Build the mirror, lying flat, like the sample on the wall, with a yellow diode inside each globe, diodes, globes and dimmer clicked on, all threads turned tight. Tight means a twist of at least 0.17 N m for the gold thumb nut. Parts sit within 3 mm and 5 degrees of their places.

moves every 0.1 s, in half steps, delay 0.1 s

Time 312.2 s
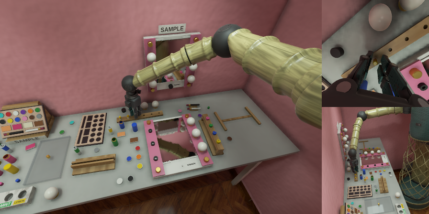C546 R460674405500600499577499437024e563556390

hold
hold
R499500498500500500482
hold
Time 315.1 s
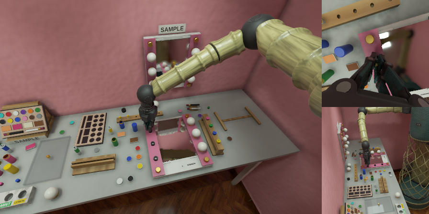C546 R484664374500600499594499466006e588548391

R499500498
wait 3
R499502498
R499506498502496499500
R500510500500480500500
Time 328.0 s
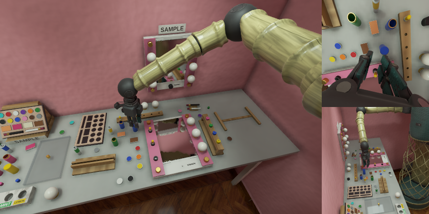C546 R463655375501600500533500594025e569541392

R419500568501544502500
R421500569502544501500e433520489
R421500567502544501500
R428504561502542501500
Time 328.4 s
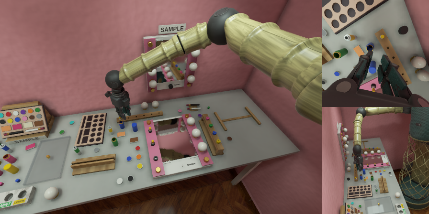C546 R446655390500600499562500578025e555543390

R443514549502532501500
R463528531502520499500
R481534515502510499500
R494530508502504501500
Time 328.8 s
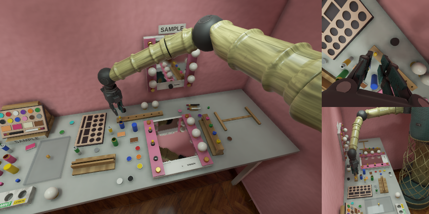C546 R435660399501600499577500564025e543548386

R499520502
R502512499
R499508498
hold
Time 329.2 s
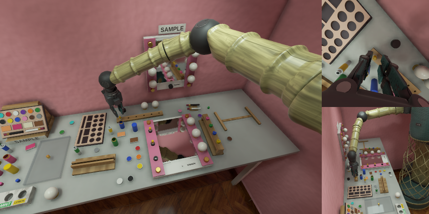C546 R435664400500600500578500563025e540551386

hold
hold
hold
R503518497
R505536495
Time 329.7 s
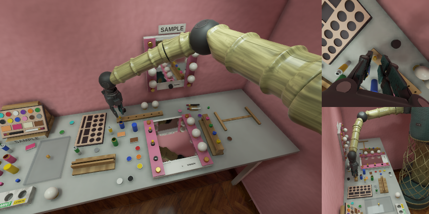C546 R434664400500600500578500563025e540551386

R505540495
R501530498
R501526498
R499522498
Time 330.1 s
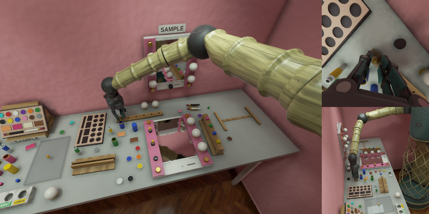C546 R435673399500600500578500563025e539555385

R499512498
hold
hold
R500500500500500500481
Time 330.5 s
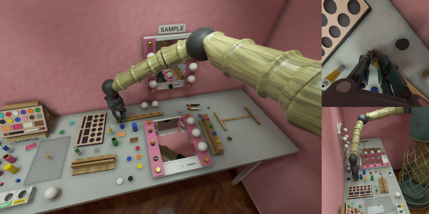C546 R435675399500600500578500563025e538556384

hold
hold
hold
hold
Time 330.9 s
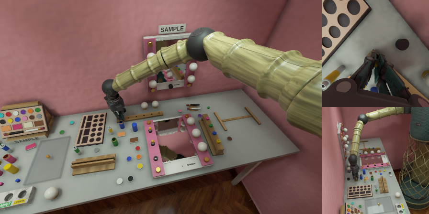C546 R435675399500600500578500563008e538557384

R499498498500500500497
hold
hold
hold
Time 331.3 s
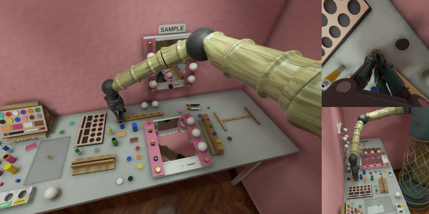C546 R435675399500600500578500563007e538557384

R500472500
R499440498
R501414496e526456513
R511410487e531454514
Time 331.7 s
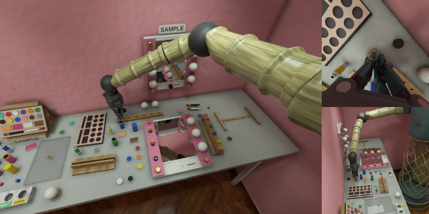C546 R435666399500600500578500563006e540553385

R528422467500494500500e546452516
R547444446500488500500e559460517
R561472427499486498500e562476514
R569488419499484498500
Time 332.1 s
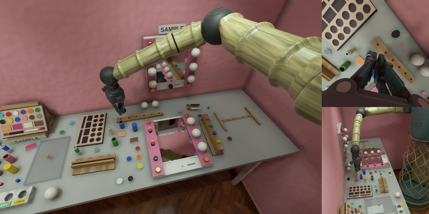C546 R443652391500600501574500567006e550543389

R572500414498484499500
R572500414498484499500
R572500414498484499500
R574502413498484499500e551500505
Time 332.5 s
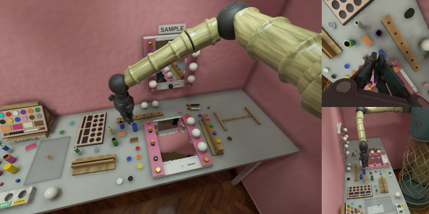C546 R458651373500600501565499576005e563539391

R572502416500484500500e549506503
R572500416500484500500
R572500414498484499500
R572500414498484499500
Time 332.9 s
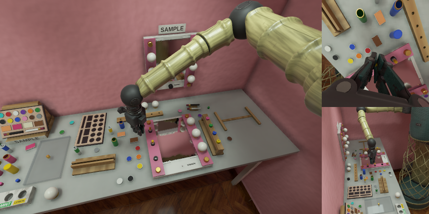C546 R474651355499600501556499583005e573539392

R570504415499484498500
R567510419499486498500e525514499
R553520438498488499500
R538530456498490499500
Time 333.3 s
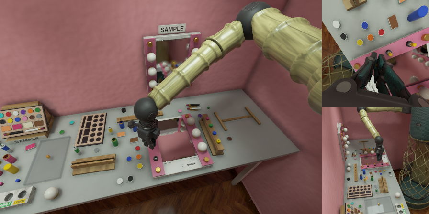C546 R488652337500600501547499589005e580540392

R522536473
R512540484
R504534493
R503528497
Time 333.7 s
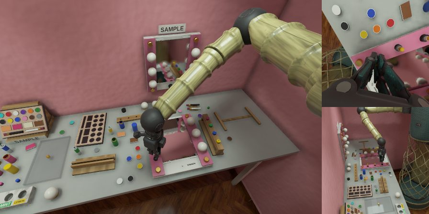C546 R492660332500600500544500590005e580544392

R502520499
R499514498
hold
R499502498
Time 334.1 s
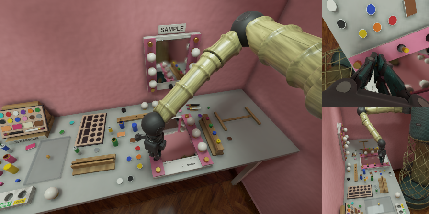C546 R493664332500600500544500590005e578546392

R500500500
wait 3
R501502498
R503506497500496500500
R501508498500480500500
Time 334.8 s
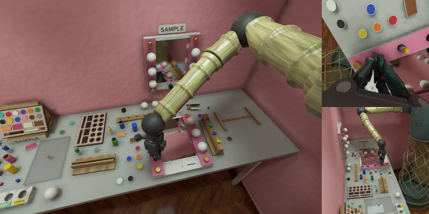C546 R493665332500600500544500590005e578547391

R499510498500462500500e492500500
R499512498500448500500
R500514500500440500500
R500518500500442500500
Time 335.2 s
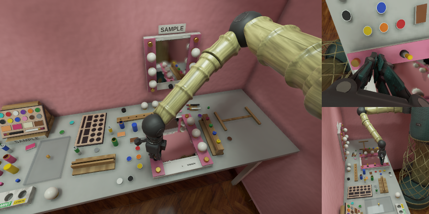C546 R493666332500600500520500598005e576546392

R502520499500452500500
R502524499500472500500
R500500500500500500500
hold
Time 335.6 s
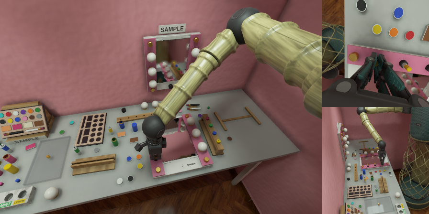C546 R493668332500600500491500600005e574544392

hold
hold
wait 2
R498498501500494500500
R498496499500490500500
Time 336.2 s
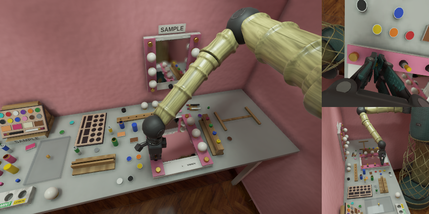C546 R493668332500600500490500599005e574544392

hold
hold
R499496498500500500516
hold
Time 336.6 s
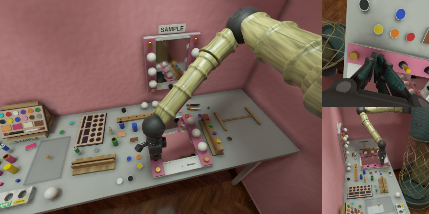C546 R493668332500600500486500599005e573543392

hold
hold
R500500500
hold
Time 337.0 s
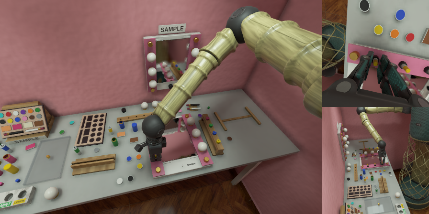C546 R493667332500600500486500599022e573543392

hold
hold
R495470497
R484442494500498500540
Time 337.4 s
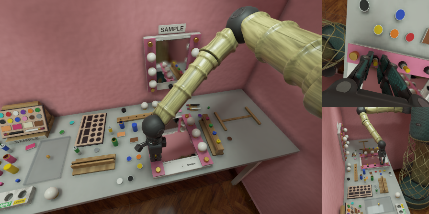C546 R493667332500600500486500599022e573543392

R454440484
R426456472500496500500e428486493
R404478466e402494490
R395494466500496500500e388502483
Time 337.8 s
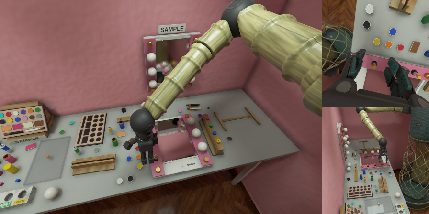C546 R481656328500600500483500599062e566537391

R395498464500494500500
R397498464500494500500
R397498464
R396500462501496502500e406514466
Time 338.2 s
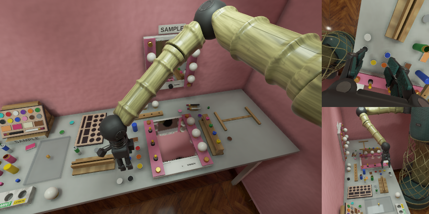C546 R459655320501600500480500598062e542537387

R394500463501494502500e409518465
R397502464501494502500e412514460
R397500466500496500500e416514459
R393496465501496502500
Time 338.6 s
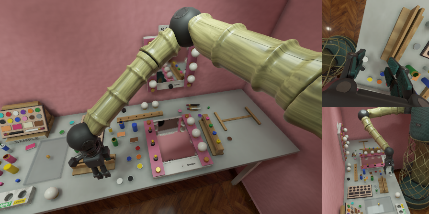C546 R436655312501600500476500597062e521541379

R399504463501494502500
R397496464
R397500464500496500500
R397500466501494502500
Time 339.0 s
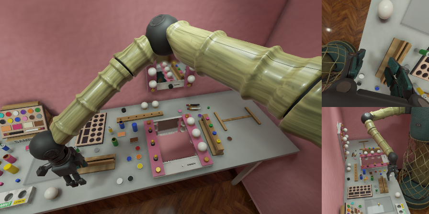C546 R413655305501600500473500596062e503543368

R395500464501494502500
R397500466501496502500
R406504468501496502500
R420508472501496502500
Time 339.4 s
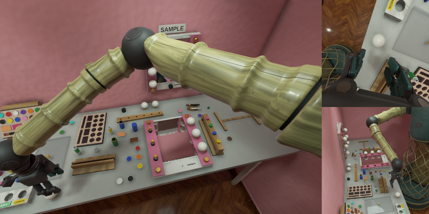C546 R391656297501600500470501595062e486547354

R448516483
R478524494
R494522502
R499514502
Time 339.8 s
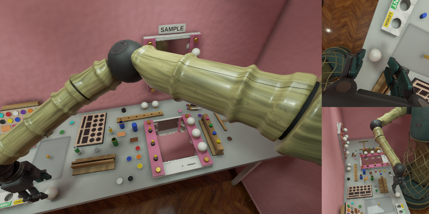C546 R381660294501600500469501595062e478552344

R500508500
hold
hold
R500500500
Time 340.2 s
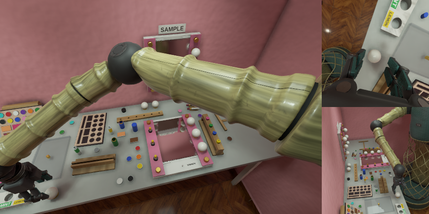C546 R381661294500600500469500595062e478553344

hold
hold
R505522496e504518499
R507542496e505530496
